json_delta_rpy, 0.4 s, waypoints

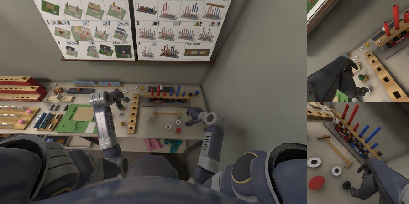R 405 -234 61, 0 1 -100, 97 23 0, 32, tips 15 14 124, 15 79 125, 7 44 74, -10 40 66, -22 39 59. L 465 224 134, 0 0 -100, -100 -1 0, 39, tips 15 -9 124, 15 -84 126, 6 -43 75, -10 -40 66, -22 -40 59. Base. Camera 103 2 700, 56 2 -83, 3 -100 0

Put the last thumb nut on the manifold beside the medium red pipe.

{"right": {"position": {"x": -17.8, "y": 1.9, "z": -20.4}, "rotation": {"roll": 0.0, "pitch": 0.1, "yaw": 1.3}, "thumb": {"thumb_x": 0.1, "thumb_y": 0.6, "thumb_z": 0.0}, "index": {"index_x": 0.0, "index_y": 0.0, "index_z": -0.1}, "middle": {"middle_x": 0.0, "middle_y": 0.0, "middle_z": 0.1}, "ring": {"ring_x": 0.0, "ring_y": 0.0, "ring_z": -0.2}, "little": {"little_x": 0.1, "little_y": 0.0, "little_z": -0.3}}, "left": {"position": {"x": -0.1, "y": 0.0, "z": 0.0}, "rotation": {"roll": 0.0, "pitch": -0.1, "yaw": 0.0}, "grip": 0.42, "thumb": {"thumb_x": -0.4, "thumb_y": 0.0, "thumb_z": 0.0}, "middle": {"middle_x": 0.0, "middle_y": 0.0, "middle_z": -0.8}, "ring": {"ring_x": -0.1, "ring_y": -0.2, "ring_z": 0.0}, "little": {"little_x": 0.2, "little_y": 0.0, "little_z": 0.1}}, "base": {"forward": -0.1, "left": 0.0, "turn_left": 0.0}}
